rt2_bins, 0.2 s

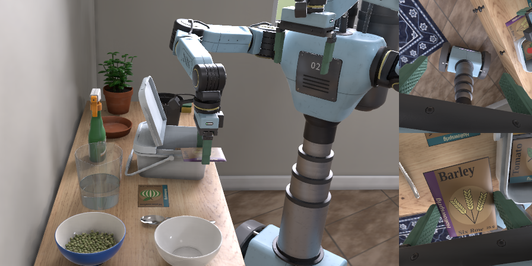R 512 -112 132, 0 0 -100, -68 -73 0, 81. L 422 86 406, 0 0 -100, 0 -100 0, 110. Camera 1393 537 678, -73 -55 -41, -62 78 6

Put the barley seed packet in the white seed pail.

0 106 101 136 127 129 117 75 128 128 128 128 128 128 0
